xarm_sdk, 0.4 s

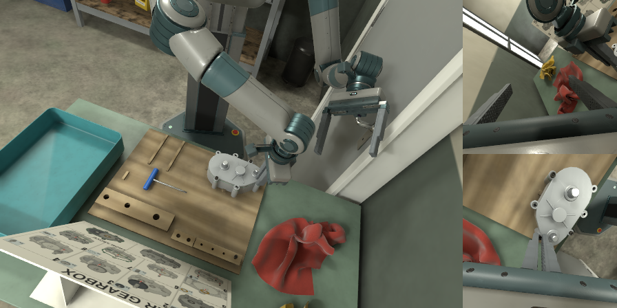R 629 126 79, -13 -2 -99, -99 -2 14, 8. L 643 289 268, 88 -32 -36, -48 -55 -68, 128. Base. Camera 1041 -103 757, -58 17 -79, 4 98 18
right.set_servo_cartesian([628.8, 125.6, 79.4, 172.2, -0.8, -88.9])
right.set_gripper_position(50)
left.set_servo_cartesian([643.0, 288.8, 267.7, -117.9, -39.5, -91.3])
left.set_gripper_position(850)
base.move(0.0, 0.0, 0.0)

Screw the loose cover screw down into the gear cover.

right.set_servo_cartesian([628.3, 124.1, 79.2, 172.9, -4.0, -107.4])
right.set_gripper_position(2)
left.set_servo_cartesian([642.9, 288.8, 267.9, -118.0, -39.5, -91.2])
base.move(0.2, 0.0, 0.0)
